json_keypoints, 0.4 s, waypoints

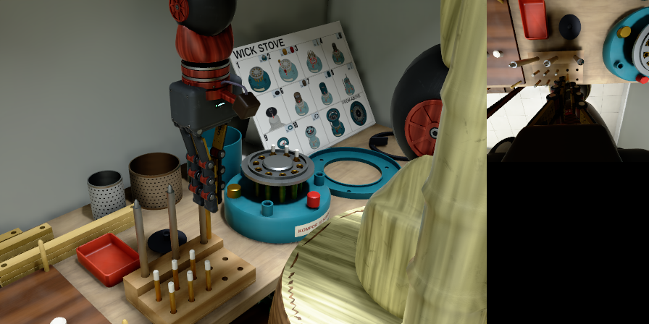R 374 -24 174, 1 0 -100, -9 -100 0, 7. Camera -80 435 564, 57 -68 -46, -77 -64 -1
{"arm": {"points": [372.5, -23.6, 294.0, 374.9, -10.4, 174.0, 372.5, -36.8, 173.9]}}

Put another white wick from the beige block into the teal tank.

{"arm": {"points": [374.5, -74.4, 343.3, 375.8, -64.3, 223.3, 374.0, -84.2, 223.3]}}
